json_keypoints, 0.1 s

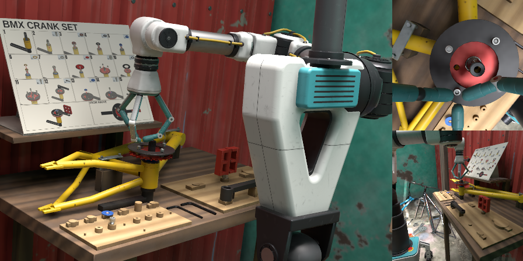R 544 5 143, -1 0 -100, -98 -19 1, 13, tips 0 -13 167, 11 6 167, -11 6 168. Base. Camera -675 800 531, 76 -61 -22, -60 -79 11
{"arm": {"points": [544.2, 4.8, 262.7, 559.6, 7.8, 142.7, 527.5, 1.6, 142.8], "thumb": [0.0, -12.6, 167.1], "index": [11.2, 6.3, 167.4], "middle": [-11.1, 6.5, 167.7]}, "base": [0.0, 0.0, 0.000]}

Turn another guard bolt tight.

{"arm": {"points": [544.8, 4.1, 258.7, 560.3, 7.1, 138.6, 528.1, 1.0, 138.8], "thumb": [0.0, -12.7, 167.2], "index": [10.5, 6.1, 167.3], "middle": [-11.0, 6.7, 167.6]}}
